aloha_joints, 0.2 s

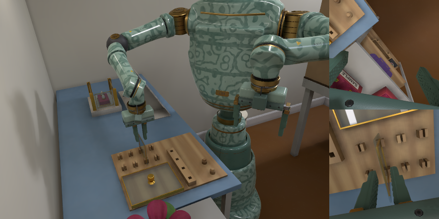R joints 84 39 -99 91 -125 87 -23, 495 -210 111, 0 1 -100, 77 -63 0, 21. L joints 102 41 -95 95 130 -108 89, 499 209 275, 0 0 -100, 0 100 0, 110. Torso joints 379. Base. Camera 1140 288 685, -75 -44 -49, -48 88 -6
[1.777, 0.714, -1.656, 1.657, 2.266, -1.892, 1.545, 1.00, 1.465, 0.682, -1.733, 1.582, -2.175, 1.522, -0.394, 0.19, 0.379, 0.000, 0.000, 0.000]

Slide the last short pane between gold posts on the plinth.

[1.777, 0.714, -1.656, 1.657, 2.266, -1.892, 1.545, 1.00, 1.422, 0.669, -1.736, 1.550, -2.189, 1.479, -0.384, 0.19, 0.379, 0.000, 0.000, 0.000]
